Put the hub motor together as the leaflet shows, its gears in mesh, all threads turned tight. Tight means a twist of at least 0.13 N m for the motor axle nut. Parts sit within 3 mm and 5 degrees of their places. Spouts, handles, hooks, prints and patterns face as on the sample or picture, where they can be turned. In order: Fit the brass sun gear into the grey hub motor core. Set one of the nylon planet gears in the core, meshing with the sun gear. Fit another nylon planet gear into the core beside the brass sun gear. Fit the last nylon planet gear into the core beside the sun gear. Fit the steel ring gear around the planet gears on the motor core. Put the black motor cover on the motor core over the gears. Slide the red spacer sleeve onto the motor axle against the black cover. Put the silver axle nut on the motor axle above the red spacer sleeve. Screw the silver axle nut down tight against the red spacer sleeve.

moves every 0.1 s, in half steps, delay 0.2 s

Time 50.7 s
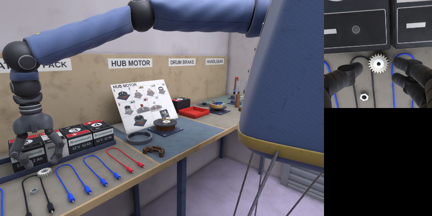C514 R394579393500600500583500556051t500462676i515536678m485536678e483450441

R503536497e497558503
R502532501500500500500t500504500i500496500m500496500e498546499
R502522501t500505500i500495500m500495500e496526495
R505516496i500495500
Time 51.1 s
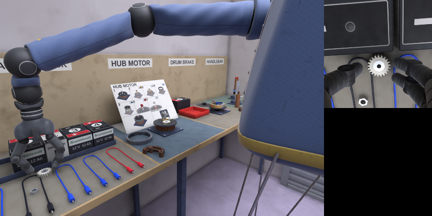C514 R394584392500600500583500556051t500462676i515536678m485536678e483457442

Rt500505500i500495500m500501501
Rt500505500i500495500
Rt500505500i500495500
Rt500501500i500499500m500500501
